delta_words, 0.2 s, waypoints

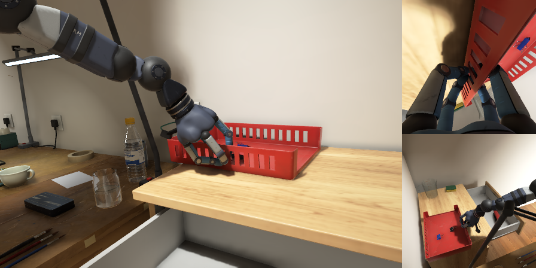R 36 203 642, 53 83 20, 80 -56 20, 6, tips 0 -11 143, 12 1 143, 1 12 143, -10 -3 142. Base. Camera 235, -2 21 98, 100 8 0

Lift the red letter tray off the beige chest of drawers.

R up 10 near 1 tipaway 0 close 6t500505497i489497494m498489494r506505497 B500500500
